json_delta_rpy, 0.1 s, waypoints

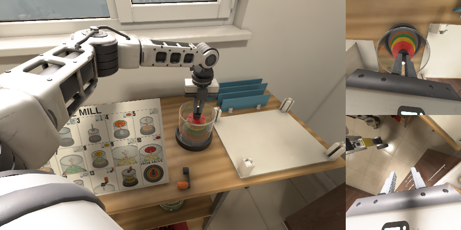R 348 -250 1137, 0 0 -100, 100 0 0, 41. L 544 225 953, 0 0 -100, 56 -83 0, 9. Base. Head 34 43. Camera 108 46 1355, 61 41 -68, 56 -83 0

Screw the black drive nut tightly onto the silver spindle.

{"right": {"position": {"x": 0.4, "y": -0.3, "z": 0.3}}, "left": {"position": {"x": 0.0, "y": 0.2, "z": -3.1}, "rotation": {"roll": -0.1, "pitch": 0.0, "yaw": -42.8}, "grip": 0.00}, "base": {"forward": 0.4, "left": 0.0, "turn_left": 0.0}, "head": {"pan": -0.9, "tilt": -0.1}}
